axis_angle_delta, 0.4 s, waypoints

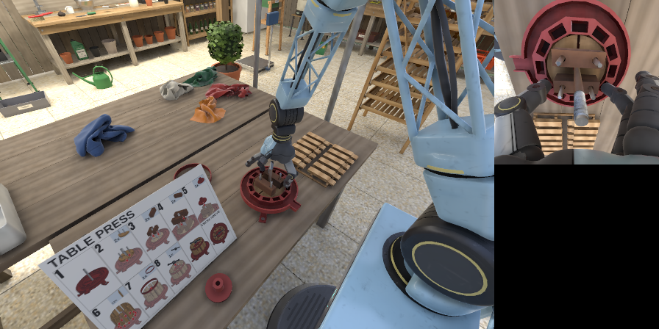R 522 -160 111, 3 0 -100, 100 -4 2, 94, tips 0 -60 176, 30 109 169, 0 58 178, -30 110 169. Camera 219 372 744, 46 -55 -70, -76 -65 2

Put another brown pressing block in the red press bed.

position: 0.0 0.0 2.1; rotation: -0.64 0.76 -0.03 0.3; gripper: 9.6; thumb: 0.0 -0.1 0.0; index: 0.0 1.5 -1.2; middle: 0.0 0.1 0.0; ring: 0.0 1.4 -1.1
